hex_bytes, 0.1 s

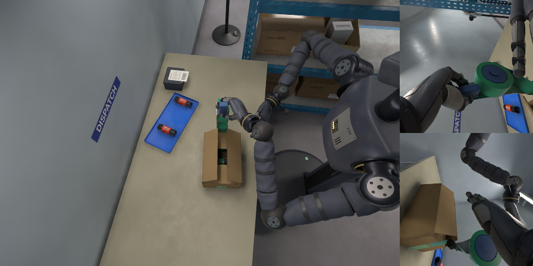R 160 973 480, -85 49 -20, -6 -46 -89, 29, tips 56 104 74, 27 143 97, 4 153 102, -18 145 97, -39 119 90. L 39 830 481, -75 61 23, -5 30 -95, 16, tips 15 -31 124, 21 -61 125, 5 -62 125, -13 -57 122, -29 -58 109. Base. Camera 1164, -6 91 42, 100 7 0

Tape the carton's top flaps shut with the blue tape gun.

85185A82B86080E8CAB12800800800800800800800800800800800800800800800800800800800800800FE5800800800800800800800800800800800800800800800800800800
